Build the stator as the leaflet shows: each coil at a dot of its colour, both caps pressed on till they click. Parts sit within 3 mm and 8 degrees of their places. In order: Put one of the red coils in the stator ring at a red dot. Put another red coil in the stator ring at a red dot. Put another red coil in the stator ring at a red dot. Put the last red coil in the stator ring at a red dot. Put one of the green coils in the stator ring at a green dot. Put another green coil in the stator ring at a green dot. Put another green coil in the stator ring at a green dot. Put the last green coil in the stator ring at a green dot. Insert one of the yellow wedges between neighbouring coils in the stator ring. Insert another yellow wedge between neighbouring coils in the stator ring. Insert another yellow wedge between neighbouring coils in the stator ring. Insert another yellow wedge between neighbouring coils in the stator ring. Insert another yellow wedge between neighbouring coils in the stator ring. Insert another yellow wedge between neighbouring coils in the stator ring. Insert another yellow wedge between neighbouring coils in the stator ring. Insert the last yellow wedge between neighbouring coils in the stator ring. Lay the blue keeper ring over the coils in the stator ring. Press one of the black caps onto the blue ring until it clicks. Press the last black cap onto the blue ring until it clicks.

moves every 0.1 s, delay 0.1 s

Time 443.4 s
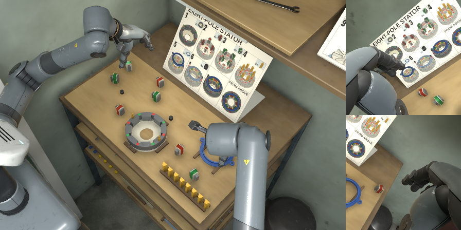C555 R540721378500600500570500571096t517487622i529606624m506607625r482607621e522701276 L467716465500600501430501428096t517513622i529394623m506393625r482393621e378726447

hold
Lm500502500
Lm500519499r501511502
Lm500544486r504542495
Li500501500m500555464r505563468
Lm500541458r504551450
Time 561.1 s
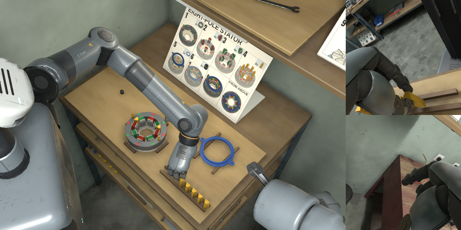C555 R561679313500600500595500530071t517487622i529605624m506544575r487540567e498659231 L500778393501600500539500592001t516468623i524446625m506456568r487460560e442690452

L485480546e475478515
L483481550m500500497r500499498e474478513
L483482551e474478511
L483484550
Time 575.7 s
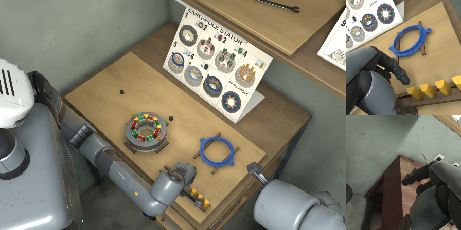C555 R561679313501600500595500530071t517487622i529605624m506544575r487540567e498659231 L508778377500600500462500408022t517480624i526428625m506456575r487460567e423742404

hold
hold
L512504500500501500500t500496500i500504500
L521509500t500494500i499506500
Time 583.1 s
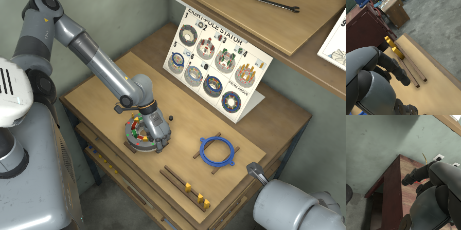C555 R561679313500600500595500530071t517487622i529605624m506544575r487540567e498659231 L485775412498600500433499574021t517480624i526428625m506456572r487460565e406674460

L520501468500480500500
L523502466501476500500
L527502464501471499500
L531502460501466499500
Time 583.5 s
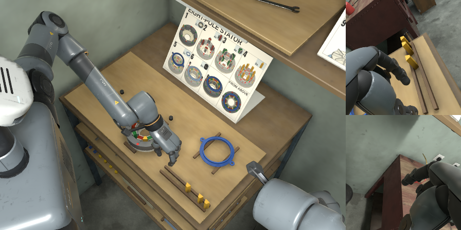C555 R561679313501600500595500530071t517487622i529605624m506544575r487540567e498659231 L494776398498600500413498550021t517480624i526428625m506456575r487459566e405697455

L532502458501461499500
L530502461502459499500e521574446
L526502464502459500500e528560442
L523502467501459500500e531549439
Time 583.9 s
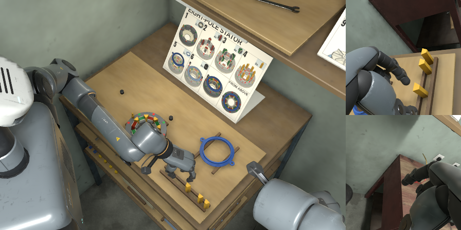C555 R561679313501600500595500530071t517487622i529605624m506544575r487540567e498659231 L507776381499600499400499494021t517480624i526428625m506456575r487459566e414728433

L519503473501460500500e530536439
L515503478502460501500e529526439
L511502482502461501500e527517443
L508503487501463500500e523510449
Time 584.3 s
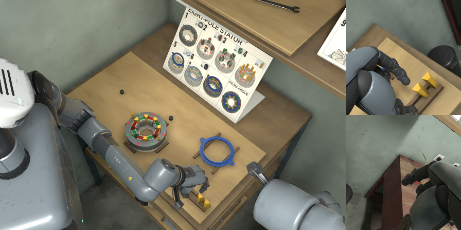C555 R561679313501600500595500530071t517487622i529605624m506544575r487540567e498659231 L515777370500600499421499438021t517480624i526428625m506456575r487459566e426740408

L505503492501467500500e518505457
L502503496501473501500e514502467
L500502498501481501500
L500501499500490501500
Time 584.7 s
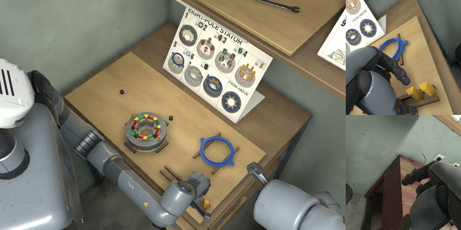C555 R561679313501600500595500530071t517487622i529605624m506544575r487540567e498659231 L517778367500600500457500410021t517480624i526428625m506456575r487459566e432742393

L500500500500497500500
hold
hold
hold
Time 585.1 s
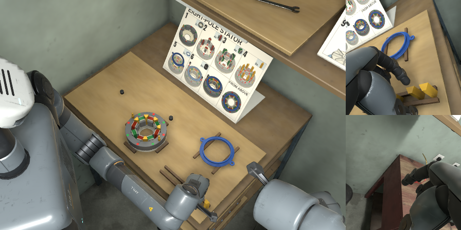C555 R561679313501600500595499530071t517487622i529605624m506544575r487540567e498659231 L517778367500600500462500408021t517480624i526428625m506456575r487459566e432742392

L511505501500501500500t500498500i500504500
L522510502t500494500i499507500
L517512501
L506514500t500495500i499507500
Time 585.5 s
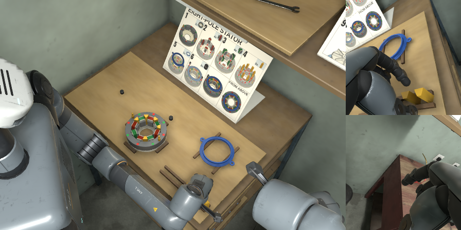C555 R561679313501600500595499530071t517487622i529605624m506544575r487540567e498659231 L523781367500600500461500408015t517476624i525433625m506456575r487459566e437740391

L500511500t500496500i499507500
L498507500t500496500i499507499
Lt500496500i499508499
Lt500495500i499507500
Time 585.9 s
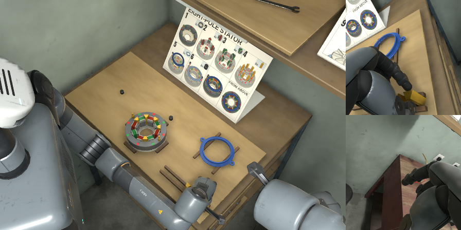C555 R561679313501600500595500530071t517487622i529605624m506544575r487540567e498659231 L524785367500600500461500408007t517472624i525440625m506456575r487459566e436740391

Lt500495500
Lt500497499i500503499
Lt501493498i499507496m500500498r500500499
Lt502488496i499512494m500500497r500500497
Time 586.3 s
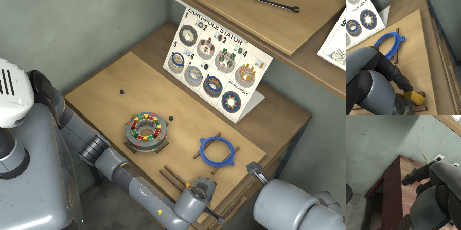C555 R561679313501600500595500530071t517487622i529605624m506544575r487540567e498659231 L524785367500600500461500408002t516469624i524444626m506456575r487459566e436740391

Lt502487496i499513494m500500497
Lt502487496i499513495m500500497r500500497
L500497500m500500497r500500497
L500493500m500500497
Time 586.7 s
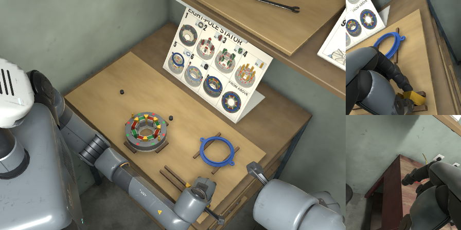C555 R561679313501600500595499530071t517487622i529605624m506544575r487540567e498659231 L523785367500600500461500408000t516467623i524445625m506456571r487459563e436740391

L500483500500501500500t503488497m500500497r500500497
L500472500500504500500
L499467501500515500500m500500497r500499497e500498519
L498468503500528500500
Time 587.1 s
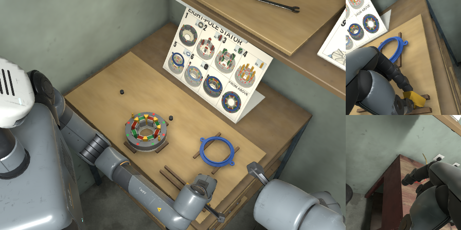C555 R561679313500600500595500530071t517487622i529605624m506544575r487540567e498659231 L523778367500600500459500409000t515468623i524445625m506456567r487459560e436740392

L496480506500536500500
L493493508500541500500i499514494m500499498r500499498
L489499511499543500500e475489553
L487499513499542500500e473483555
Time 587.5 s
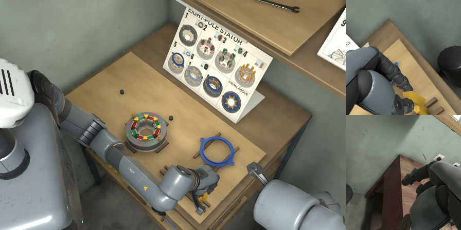C555 R561679313500600500595500531071t517487622i529605624m506544575r487540567e498659231 L521769370500600501415500447000t515467623i524445625m506456564r487458557e428737414

L484500517499542499500e472476556
L481500520499542499500e472468555
L478500523499543500500
L476499526498542500500
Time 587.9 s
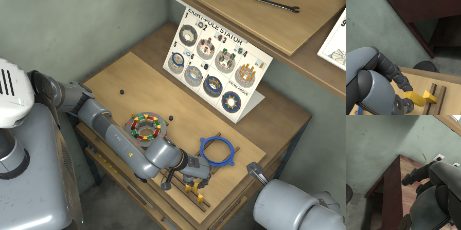C555 R561679313501600500595499531071t517487622i529605624m506544575r487540567e498659231 L514769377500600501400500509001t515468623i524445625m506455564r486458556e417724438

L473500529498542500500t504488496
L471500531499542500500
L471499532499538501500
L472499533499534501500
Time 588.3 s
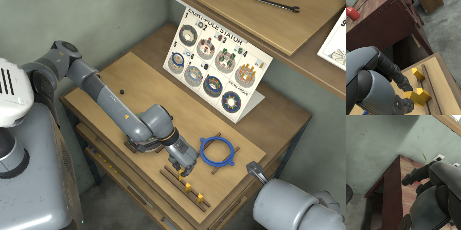C555 R561679313501600500595499530071t517487622i529605624m506544575r487540567e498659231 L502769390500600501426499567001t516468623i524445625m506455564r486458556e412696456

L472499534499533500500
L470499535499533500500
L467499536499534501500
L464499540499536501500
